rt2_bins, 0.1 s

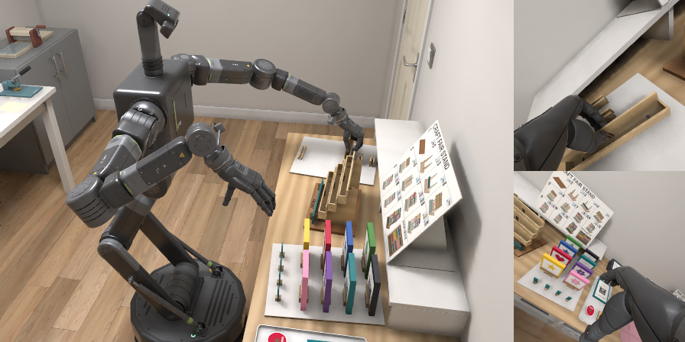R 376 -429 361, 0 0 -100, 100 1 0, 96, tips 15 -12 123, 21 106 124, 4 106 125, -13 107 122, -28 104 102. L 667 362 61, 0 0 -100, -99 13 0, 0, tips 15 -38 124, 24 -53 125, 7 -52 126, -10 -41 58, -21 -40 53. Base. Camera 563 -1367 1128, -14 81 -57, 99 16 -1

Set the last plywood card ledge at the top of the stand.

0 128 128 128 128 128 128 0 128 128 128 128 128 128 128 128 128 128 128 128 128 128 128 128 128 140 128 128 128 255 128 128 128 128 128 128 128 128 128 128 128 128 128 128 128 128 128 128
